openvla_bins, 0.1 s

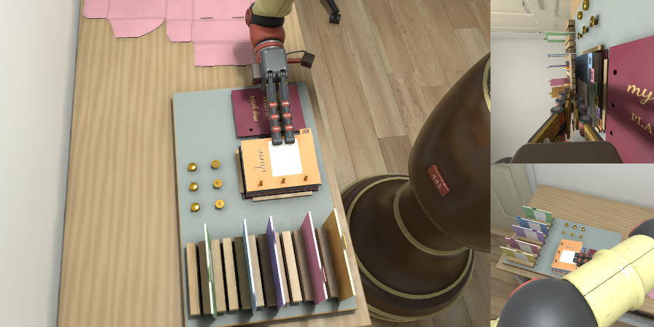R 76 -55 814, 12 97 -23, -4 23 97, 3. Base. Camera 1555, 1 -42 -91

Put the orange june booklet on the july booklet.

128 129 129 127 129 127 35 128 128 128
